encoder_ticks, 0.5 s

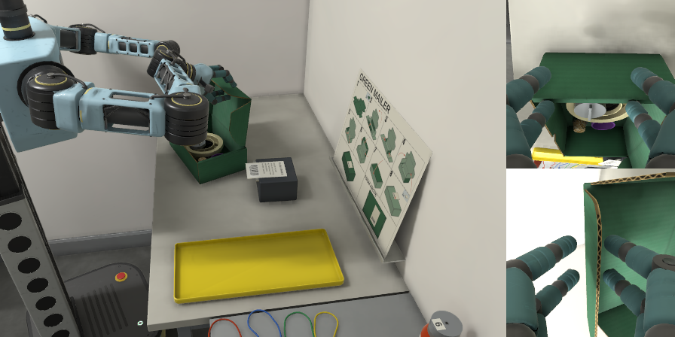R joints 82 38 -89 123 24 -81 -93, 546 -68 1041, 85 7 -52, -52 -1 -85, 23, tips 18 -20 131, 19 20 131, -19 20 131, -19 -19 131. L joints 56 48 -68 99 82 -74 -135, 473 141 869, 0 -35 -94, 100 0 0, 70, tips 18 43 131, 19 -43 131, -19 -44 131, -19 44 131. Torso joints 705. Base. Camera 31 -1159 1615, 39 71 -59, 87 -49 -1
2979,2485,1032,3448,2321,1124,990,23,18,-20,131,19,20,131,-19,20,131,-19,-19,131,2689,2593,1274,3176,2981,1200,515,70,18,43,131,19,-43,131,-19,-44,131,-19,44,131,705,0,0,2048

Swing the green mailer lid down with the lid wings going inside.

3024,2694,1130,3445,2689,1187,760,29,18,-25,131,19,25,131,-19,25,131,-19,-25,131,2687,2591,1269,3175,2971,1204,516,70,18,43,131,19,-43,131,-19,-39,131,-19,42,132,705,0,0,2048
